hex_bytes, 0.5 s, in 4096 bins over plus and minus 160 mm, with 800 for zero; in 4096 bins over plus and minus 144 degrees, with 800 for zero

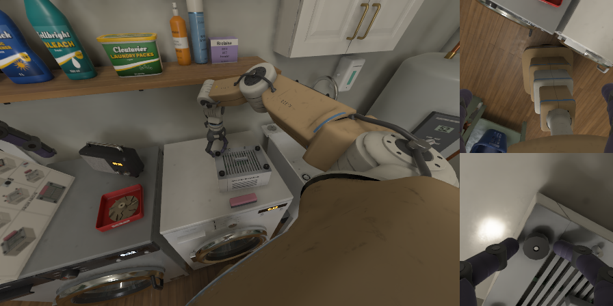R -58 521 537, 0 100 -1, 80 1 59, 34, tips 0 -26 146, 0 25 146. L -338 161 119, 0 100 0, 71 0 71, 126, tips 0 75 146, 0 -74 147. Base. Head -45 44. Camera 647, 0 70 72, 100 0 0

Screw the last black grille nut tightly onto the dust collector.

8058027F57FE8057FACD48008368018007D1801800800800800800800000800800800800800800800800800800800
